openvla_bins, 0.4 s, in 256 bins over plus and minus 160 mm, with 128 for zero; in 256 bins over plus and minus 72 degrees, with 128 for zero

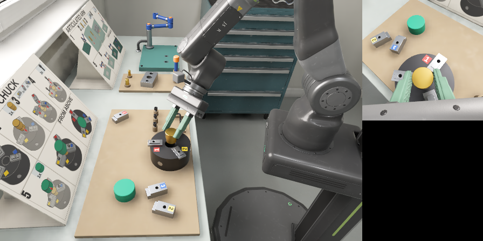R -27 30 726, -48 87 10, -72 -46 52, 35. Base. Camera 602, 4 -77 -64

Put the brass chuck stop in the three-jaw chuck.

127 134 132 128 128 128 60 128 128 128
